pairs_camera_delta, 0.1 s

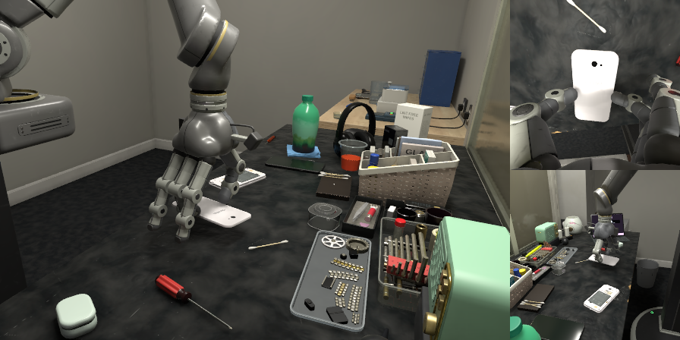R -83 64 661, -3 94 34, -58 26 -77, 56, tips 0 -42 166, 30 97 175, 0 37 164, -30 100 174. Camera 1089, 4 -94 -34

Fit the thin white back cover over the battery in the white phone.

position x=+0 y=+0 z=+0 rotation rx=+0.0 ry=+0.0 rz=+0.0 grip=-15 thumb thumb_x=+0 thumb_y=+7 thumb_z=-2 index index_x=+0 index_y=-2 index_z=+1 middle middle_x=+0 middle_y=-10 middle_z=-3 ring ring_x=+0 ring_y=-3 ring_z=+1
